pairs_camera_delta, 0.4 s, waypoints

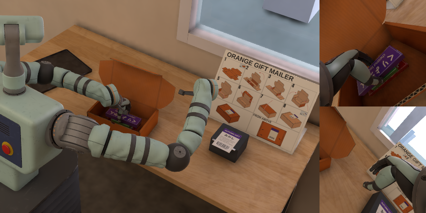R 140 -10 1773, -20 66 72, 29 -66 69, 35, tips 12 16 104, 17 63 105, 3 63 106. L -150 40 1900, -7 75 66, -46 56 -69, 40, tips 13 -10 104, 17 -63 105, 3 -63 105. Base. Camera 1323, 6 -76 -65

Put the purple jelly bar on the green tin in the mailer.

R: position x=+0 y=+0 z=+0 rotation rx=-0.1 ry=+0.0 rz=+0.0 grip=+1 thumb thumb_x=+0 thumb_y=+0 thumb_z=+0 index index_x=+0 index_y=+0 index_z=+0 middle middle_x=+0 middle_y=+0 middle_z=+0 | L: position x=+0 y=+1 z=+1 rotation rx=-0.1 ry=+0.0 rz=+0.0 grip=+11 thumb thumb_x=+0 thumb_y=+6 thumb_z=+0 index index_x=+0 index_y=-8 index_z=+0 middle middle_x=+0 middle_y=-6 middle_z=+0 | base forward=+0 left=+0 turn_left=+0.0
